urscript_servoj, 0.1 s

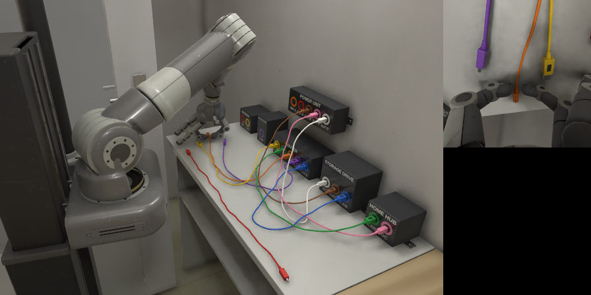R joints -23 62 50 88 -65 53 -104, 400 564 5, -3 20 -98, -100 4 4, 16, tips 0 -21 157, 30 125 157, 0 18 160, -30 125 157. Torso joints 704. Camera 123 -699 648, 22 85 -47, 97 -25 0
servoj([-0.4018, 1.0776, 0.8761, 1.5332, -1.1352, 0.9206, -1.8129])
rq_move(228)
set_thumb([0.000, -0.021, 0.157])
set_index([0.030, 0.125, 0.157])
set_middle([0.000, 0.018, 0.160])
set_ring([-0.030, 0.125, 0.157])
set_torso([0.704])

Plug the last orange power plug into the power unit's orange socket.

servoj([-0.4023, 1.0803, 0.8759, 1.5318, -1.1348, 0.9208, -1.8150])
rq_move(243)
set_thumb([0.000, -0.018, 0.158])
set_middle([0.000, 0.014, 0.160])
